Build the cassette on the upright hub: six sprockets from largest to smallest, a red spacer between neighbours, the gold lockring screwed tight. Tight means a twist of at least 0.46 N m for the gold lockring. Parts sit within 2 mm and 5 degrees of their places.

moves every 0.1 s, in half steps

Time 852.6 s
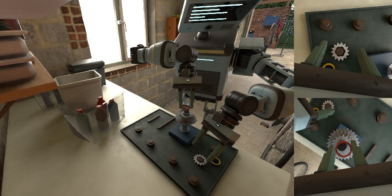C528 R538578373497593464400500508034e487535450 L545604337445581479465500594068e650563368

R510522490 L498526498
R502516498 L500514502
hold
R500500500
hold
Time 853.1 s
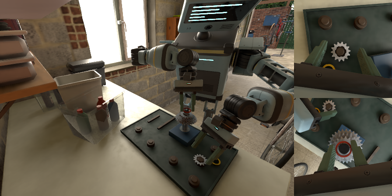C528 R539580372497593463400500508034e488537448 L545607337444581479465500594068e650565369

R500500500502500500500 L500500498
R500504500510500502500 L500504498
R498506500518500505500 L500510500
R498508500520500505500 L500512500
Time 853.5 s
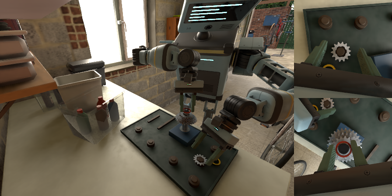C528 R539581372496595470400498508034e491536447 L545608337445581479465500594068e650565369

R500508500518500503500 L500512500
R500510500514500503500 L498512500
R500508498508500502500 L498512500
R500506498504500502500 L500510500
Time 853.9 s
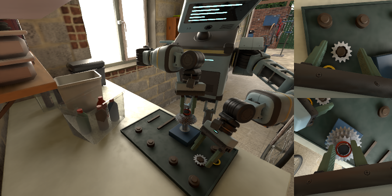C528 R539583372494598481400495507034e496537444 L545610337444581479465500594068e649566369

R500506498 L500510500
R500508498 L500510500
R500506500 L500508500
R500504504496500498500 L500506500
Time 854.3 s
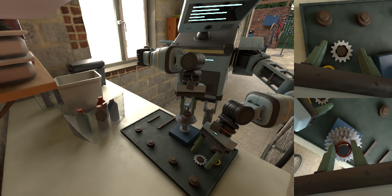C528 R539584372493598482400495507034e496537443 L545612337445581479465500594068e649567369

R500502504488500497500 L500506500
R498500502478500495500 L500506500
R498502500476500495500
R500502500480500497500
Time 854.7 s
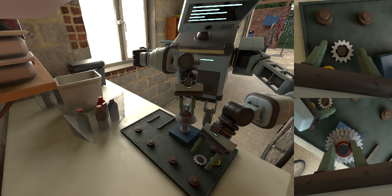C528 R538585372497595468400499507034e489539447 L545613337444581479465500594068e649568369

R500504500490500498500
R500508498
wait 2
R500500498500500500500
hold
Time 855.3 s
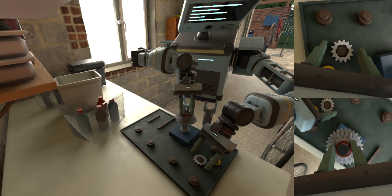C528 R538585372497593463400500508034e488539449 L545613337445581479465500594068e649568369

hold
hold
R500502500500500500511 L500500500500500500472
hold
hold
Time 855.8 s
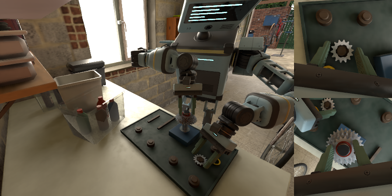C528 R539585372497593463400500507045e487539449 L545613337445581479465500594048e649568369

hold
hold
R498494500 L500490500
R498484502500500500540 L500476500500502500500
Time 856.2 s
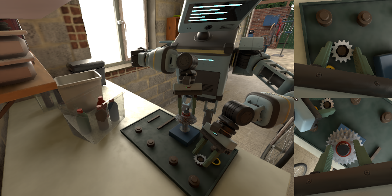C528 R538584372497593463400500507045e487539449 L545613337445581479465500594048e649568369

R487476513496504500540 L496454510500506500500
R467474532490506500540 L495434526500512500500
R446476550486508503529 L492422544500516498500
R433484563484510503500 L489414559500520498500
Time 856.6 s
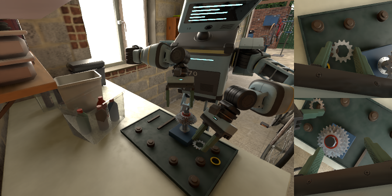C528 R530578381494590456401500513090e479537455 L544597344443581485475500597048e650562368

R429492567484510503500 L489414565500522500500
R431494565486510503500 L489416567500522500500
R441494557488508501500 L487426575502520500500
R450496548488506501500e459502566 L484440587502520500500e484470497
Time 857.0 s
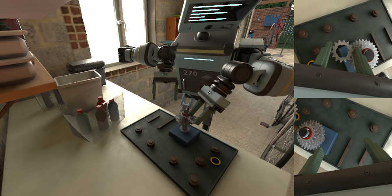C528 R515577394490584447402500519090e465538473 L541579360441581494490500600048e648555367

R463498534492504502500e472498551 L486470585500520500500e484480497
R475498523 L487498575500516500500
R487500513500502500500 L492516548502510500500
L497522520502506500500
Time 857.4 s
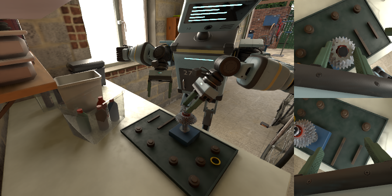C528 R511577399488582444402500521090e461538481 L539579373441581500501500600048e645553366

L498520508
hold
L500502500
hold
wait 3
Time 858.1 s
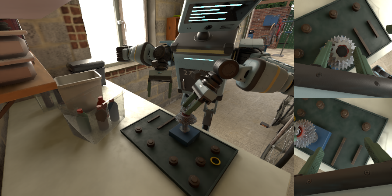C528 R511577399488582445402500521090e461538481 L539581374441581501501500600048e645555367

L500502500
L502504500
L502508500
L500508498
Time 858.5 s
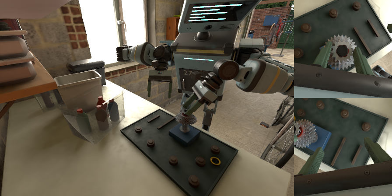C528 R511577399488582445402500521090e461538481 L539582374441581501501500600048e645555367

L500508498
L500508500
L500510500
L502512500
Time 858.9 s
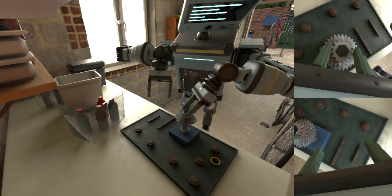C528 R511577399488582445402500521090e461538481 L539584374441581501502500600048e645556367

L500510498
L500508498
hold
hold
R496488498 L502504500500500500511
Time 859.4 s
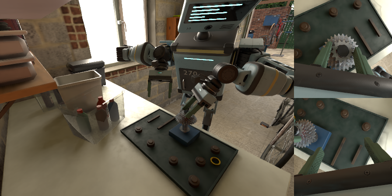C528 R511577399488582444402500521090e461538481 L539585374441581501502500600048e646557367

R490474492500502500500 L502502500
R467476479500506500500 L502490500500496498500
R440486465500510500500 L500472498502492498490
R420496456500514500500 L502464492506484494500
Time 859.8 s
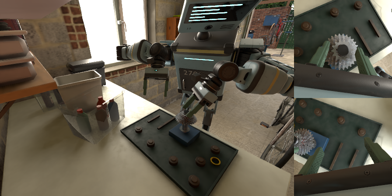C528 R503572394486582445403500525090e460537482 L539582374441581500498499600050e645556367

R412504448500516500500e500500500 L507466484508472492500
R407506446500516500500 L513476473510468490500
R412504448500514502500 L518486465512468489500
R426506457500512502500 L520496461512466489500
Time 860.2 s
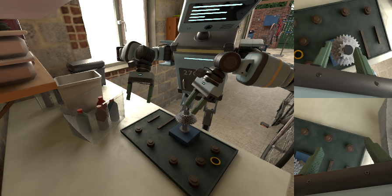C528 R486573385480583447406500535090e461538480 L541577369447585494479494598049e644551366

R442506467498510500500 L522502461510466490500
R459504476498506500500 L522508463510468490500
R473500485 L520514463510468490500
R490500492 L520520465510466490500
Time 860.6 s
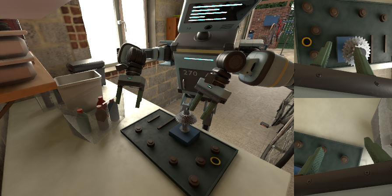C528 R473574378477583448409500541090e462539478 L547579360458590488451488587049e644549366

L519524467512466489500
R500500500 L517528469512468489500
L517530471510468490500
L517532471510466490500
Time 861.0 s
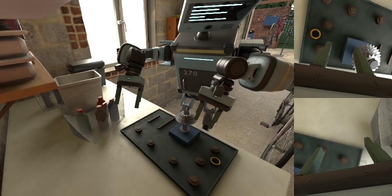C528 R473574377477582448409500541090e462539478 L551584353468594487430486570049e642550366

L517532473510466490500e492500500
L517532475510468490500
L517532475512468489500
L517534475512468489500
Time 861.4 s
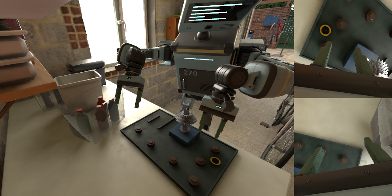C528 R473574377477582448409500541090e462539478 L554592347480597488414488549049e640551366

L515532473510466490500
L517534475510466490500
L517534477510468490500
L517534477510468490500
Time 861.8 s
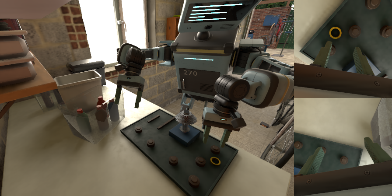C528 R473574377477582448409500541090e462539478 L558599342490599492403492524049e637553367

L513534479510468490500
L511538481512466489500
L511538485510468492500
L508534492506478494500
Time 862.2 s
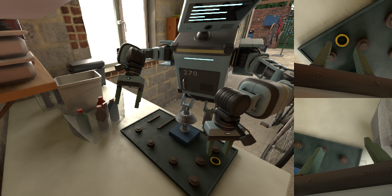C528 R473574377477582448409500541090e462539478 L561607338499600499400499499049e632556367

L504526498502490498500
L500516500
L500504500500500500500
hold
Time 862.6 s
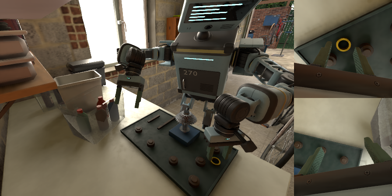C528 R473574377477582448409500541090e462539478 L561611337500600500400500494049e632558368

hold
L498512500
L498522500
L500524500
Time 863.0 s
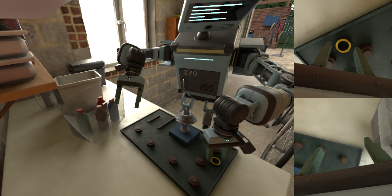C528 R473574377477582448409500541090e462539478 L561613337500600500400500494049e631559368

L500518500
L500516500
L500512500
L500506500
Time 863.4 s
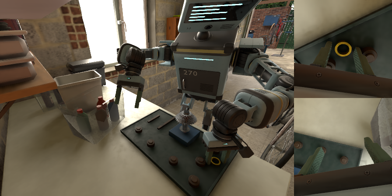C528 R473574377477582448409500541090e462539478 L561617337500600500400500494049e631561368

L500502500
hold
hold
L500502500
L500504500
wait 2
L500504500500500500474
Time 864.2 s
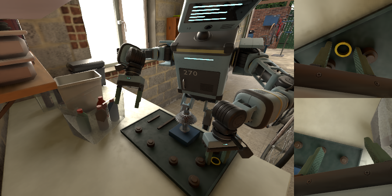C528 R473574377477582448409500541090e462539478 L561617337500600500400500494049e631561368

hold
hold
hold
hold
hold
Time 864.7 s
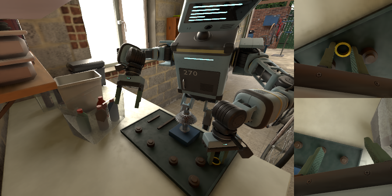C528 R473574377477582448409500541090e462539478 L561617337500600500400500494034e631561368

L500494500
L500478500
L496456506
L491442516
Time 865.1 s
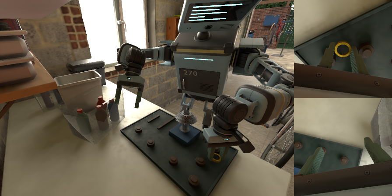C528 R473574377477582448409500541090e462539478 L560611338500600500400500494034e631559368

L481432531
L474424545
L470418553
L468418555
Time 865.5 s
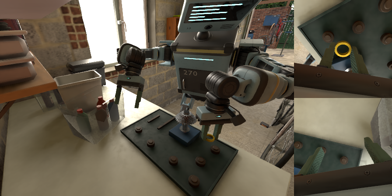C528 R473574377477582448409500541090e462539478 L555594348500600499400500494034e629552368

L467420558
L465424562e470446505
L461440568e470444509
L459464574e462466512
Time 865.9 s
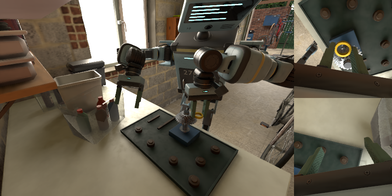C528 R473573377477582448409500541090e462539478 L547579363500600499400500494034e622541369

L461486570e462486512
L469504557
L478510537
L489520519
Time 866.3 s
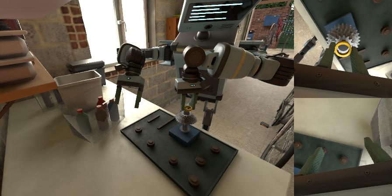C528 R473574377477582448409500541090e462539478 L540580374500600500400500494034e615540371

L496516506
L500508500
hold
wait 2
L500502502
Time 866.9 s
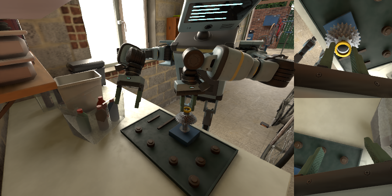C528 R473574377477582448409500541090e462539478 L540581374500600500400500494034e615541371

L500504502
L500506502
L500508502
L500508500
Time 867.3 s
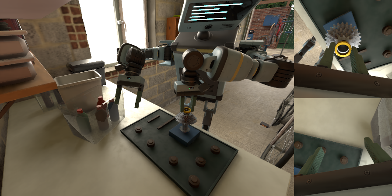C528 R473574377477582448409500541090e462539478 L540583374500600500400500494034e615542371

L500508500
L500508500
L500510500
hold
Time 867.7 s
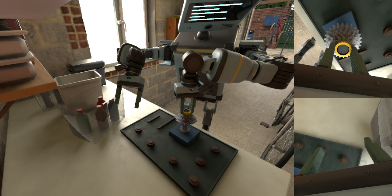C528 R473574377477582448409500541090e462539478 L540584374500600500400500494034e615543371

hold
L500502500500542500500
L500502500500584500500
L500502500500600498500
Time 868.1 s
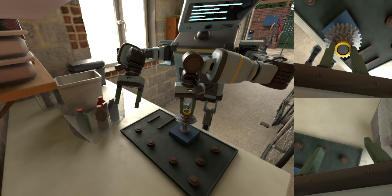C528 R473574377477582448409500541090e462539478 L540584374500600500403500525034e615543371

L500502500500602498500
L500502500500600498500
L500502500500602498500
L500502500500602500500
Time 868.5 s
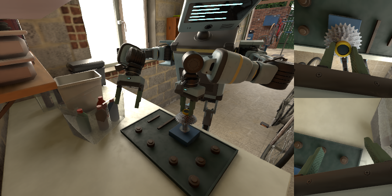C528 R473574377477582448409500541090e462539478 L540584374500600500448500585034e615543371

L500502500498600500500
L500502500498600500500
L500502500498602500500
L500502500498602500500
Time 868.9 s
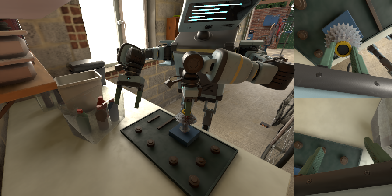C528 R473574377477582448409500541090e462539478 L540584374500600500512500599034e616543371

L500500500498600500500
L500500502498602500500
L500500502498602500500
L500500502498602500500
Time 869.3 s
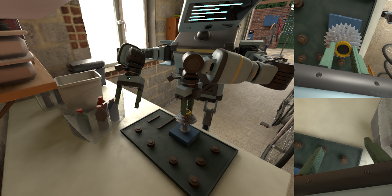C528 R473574377477582448409500541090e462539478 L540585374500600500584500555034e615543371

L500500502498600500500
L500500502500600500500
L500500502500600500500
L500500502500600500500
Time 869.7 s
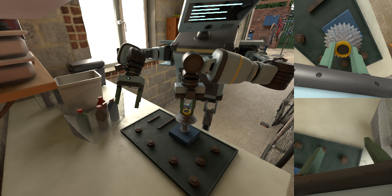C528 R473574377477582448409500541090e462539478 L540585374500600500598500482034e615543371

L500500502500602500500
L500500502500600500500
L500500502500602500500
L500500502500600500500
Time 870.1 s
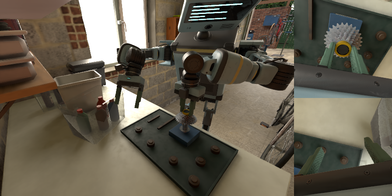C528 R473574377477582448409500541090e462539478 L540585374500600500558501418034e616544371

L500500502500594500500
L500498502498560500500
hold
hold
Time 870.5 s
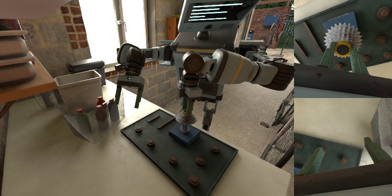C528 R473574377477582448409500541090e462539478 L540585374500600501516501401034e616544371

hold
L500498500500454500515
L500498500500410500500
L500500500500394500500
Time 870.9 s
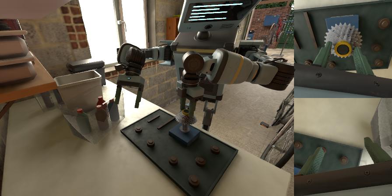C528 R473574377477582448409500541090e462539478 L540584374500600501548501412049e615544371

L500500500500394500500
L500500500500394500500
L500500500500394500500
L500500500500394500500e498492500
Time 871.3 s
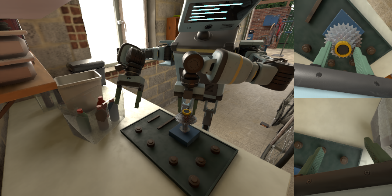C528 R473574377477582448409500541090e462539478 L540584374500600500594501465049e615544371

L500500500500392500500
L500498498500394500500
L500500500500394500500
L500500500500394502500
